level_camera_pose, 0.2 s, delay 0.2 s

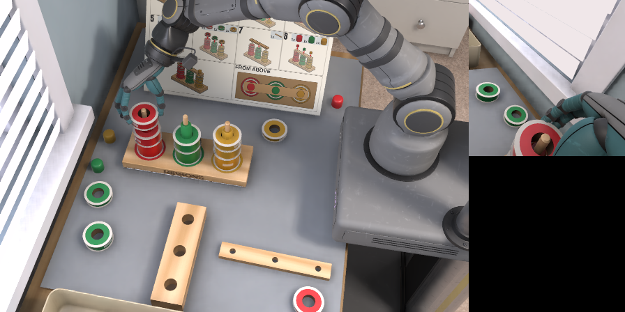R -164 933 735, 10 93 -37, -96 -1 -27, 51, tips 12 9 105, 20 72 106, 6 72 105. Base. Camera 1848, 1 83 56, 100 -2 0
R459733434510593463404499473051t500500500i500500500m500500500 B500500500

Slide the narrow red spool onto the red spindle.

R459741434510593463404499473035t500514499i500494500m500491499
